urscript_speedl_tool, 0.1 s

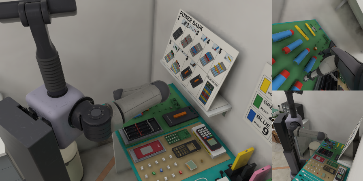R 5 1019 942, 0 100 0, 92 0 40, 54, tips 13 -6 104, 13 84 105, 5 37 62, -8 34 55. Base. Camera 1052, 0 67 74, 100 0 0

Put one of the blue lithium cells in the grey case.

speedl(in_tool([-0.001, 0.004, 0.059, -0.03, -0.02, -0.04]), a=5)
rq_move(108)
set_thumb([0.000, 0.026, -0.001])
set_index([0.000, -0.025, 0.000])
set_middle([0.000, 0.000, 0.000])
set_ring([0.000, 0.000, 0.000])
set_base([0.000, 0.000, 0.00])
